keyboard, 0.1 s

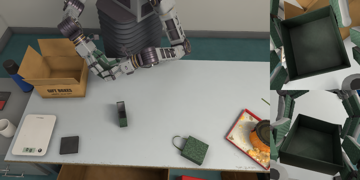R -173 727 652, 57 73 -38, -14 -36 -92, 88. L -147 750 639, -90 43 -3, 15 38 91, 112. Camera 968, -1 82 57, 100 1 0

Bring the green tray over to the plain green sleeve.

R> x4 L> d2 r3
